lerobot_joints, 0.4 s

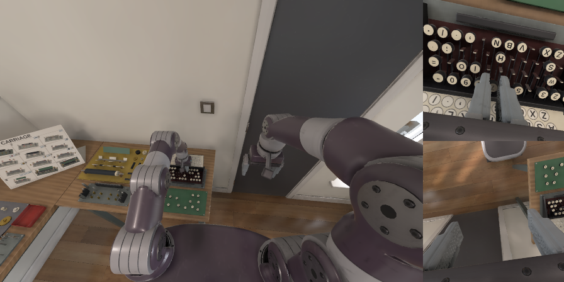R joints -11 -6 7 124 0 55 11, 322 -139 442, 0 0 -100, 0 100 0, 94. L joints 4 72 11 68 0 29 -5, 533 225 64, 0 0 -100, 1 100 0, 14. Torso joints 860. Base. Camera 22 7 927, 67 6 -74, 9 -100 0
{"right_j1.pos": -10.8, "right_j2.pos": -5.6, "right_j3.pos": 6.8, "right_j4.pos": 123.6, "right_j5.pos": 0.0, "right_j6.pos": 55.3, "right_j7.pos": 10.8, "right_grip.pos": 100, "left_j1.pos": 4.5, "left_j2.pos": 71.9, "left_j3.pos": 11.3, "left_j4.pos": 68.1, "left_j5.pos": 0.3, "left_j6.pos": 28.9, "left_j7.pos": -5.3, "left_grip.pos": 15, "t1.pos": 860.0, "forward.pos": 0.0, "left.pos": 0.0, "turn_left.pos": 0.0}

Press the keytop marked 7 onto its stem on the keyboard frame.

{"right_j1.pos": -10.8, "right_j2.pos": -5.6, "right_j3.pos": 6.8, "right_j4.pos": 123.6, "right_j5.pos": 0.0, "right_j6.pos": 55.3, "right_j7.pos": 10.8, "right_grip.pos": 100, "left_j1.pos": 4.5, "left_j2.pos": 71.9, "left_j3.pos": 11.2, "left_j4.pos": 68.0, "left_j5.pos": 0.3, "left_j6.pos": 29.0, "left_j7.pos": -5.4, "left_grip.pos": 31, "t1.pos": 860.0, "forward.pos": 0.3, "left.pos": 0.0, "turn_left.pos": 0.0}
